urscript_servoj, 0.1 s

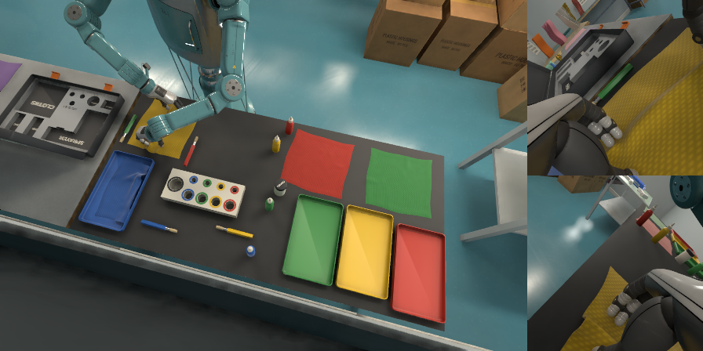R joints 78 9 -97 86 88 -46 -31, 386 103 15, 0 0 -100, -22 98 0, 39, tips 15 17 125, 21 72 125, 4 70 125. L joints 57 27 -48 70 79 -69 -54, 560 141 15, 1 -1 -100, -22 98 -1, 42, tips 15 -19 125, 21 -77 126, 4 -76 126. Torso joints 283. Base. Camera 807 799 1003, -34 -19 -92, -52 85 2
servoj([1.3558, 0.1551, -1.6903, 1.5084, 1.5419, -0.7993, -0.5408]) # right
rq_move(151) # right
set_thumb([0.015, 0.017, 0.125]) # right
set_index([0.021, 0.072, 0.125]) # right
set_middle([0.004, 0.070, 0.125]) # right
servoj([0.9967, 0.4734, -0.8453, 1.2178, 1.3816, -1.2073, -0.9467]) # left
rq_move(143) # left
set_thumb([0.015, -0.019, 0.125]) # left
set_index([0.021, -0.077, 0.126]) # left
set_middle([0.004, -0.076, 0.126]) # left
set_torso([0.283])
set_base([0.000, 0.000, 0.0000])

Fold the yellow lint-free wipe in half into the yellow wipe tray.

servoj([1.3506, 0.1543, -1.6906, 1.5023, 1.5452, -0.7976, -0.5486]) # right
rq_move(163) # right
set_thumb([0.015, 0.019, 0.125]) # right
set_index([0.021, 0.073, 0.125]) # right
set_middle([0.004, 0.064, 0.125]) # right
servoj([0.9997, 0.4699, -0.8483, 1.2044, 1.3817, -1.2143, -0.9496]) # left
rq_move(186) # left
set_thumb([0.015, -0.023, 0.125]) # left
set_index([0.021, -0.077, 0.125]) # left
set_middle([0.004, -0.075, 0.126]) # left
